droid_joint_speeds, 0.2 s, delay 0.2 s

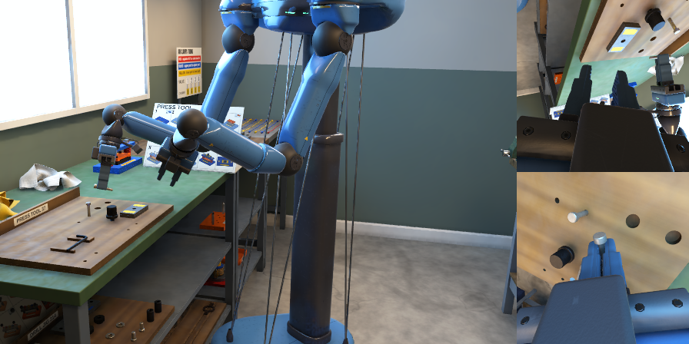R joints 9 16 98 14 -97 21, 589 -245 948, 32 18 -93, -40 -86 -31, 6. L joints -6 19 100 45 -111 69, 513 24 1020, -6 -65 -76, 69 -57 44, 28. Torso joints 733. Base. Camera 1192 1191 1376, -63 -73 -24, -76 65 2

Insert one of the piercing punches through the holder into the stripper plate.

[-0.05, -0.15, 0.21, 0.09, 0.09, -0.61, 1.00, -0.27, 0.38, -0.79, 0.18, 0.32, 0.04, 0.71, 0.000, 0.000, 0.000, 0.00]
